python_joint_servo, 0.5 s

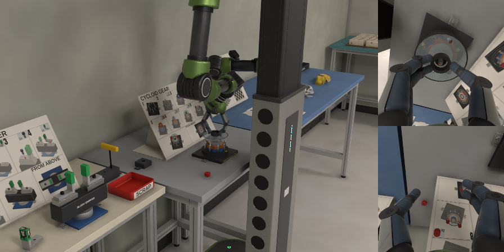R joints -20 -27 114 -40 -91 -84, 290 -219 133, 0 0 -100, -26 97 0, 81, tips 0 -50 145, 12 49 147, -12 48 147. L joints -85 -21 107 -38 -97 -76, 163 10 112, -1 2 -100, 94 34 -1, 31, tips 0 25 145, 12 -24 147, -12 -22 146. Torso joints 842. Base. Camera -832 1705 856, 52 -78 -35, -83 -56 0
right.servo_j([-0.350, -0.474, 1.991, -0.694, -1.580, -1.468])
right.gripper.move(0.081)
right.move_thumb(0.000, -0.050, 0.145)
right.move_index(0.012, 0.049, 0.147)
right.move_middle(-0.012, 0.048, 0.147)
left.servo_j([-1.490, -0.368, 1.861, -0.664, -1.689, -1.330])
left.gripper.move(0.031)
left.move_thumb(0.000, 0.025, 0.145)
left.move_index(0.012, -0.024, 0.147)
left.move_middle(-0.012, -0.022, 0.146)
torso.move(0.842)
base.move(0.000, 0.000, 0.000)

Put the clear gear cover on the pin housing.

right.move_index(0.012, 0.048, 0.147)
right.move_middle(-0.012, 0.049, 0.147)
left.servo_j([-1.489, -0.366, 1.847, -0.663, -1.679, -1.323])
left.gripper.move(0.017)
left.move_thumb(0.000, 0.016, 0.142)
left.move_index(0.012, -0.015, 0.145)
left.move_middle(-0.012, -0.015, 0.144)
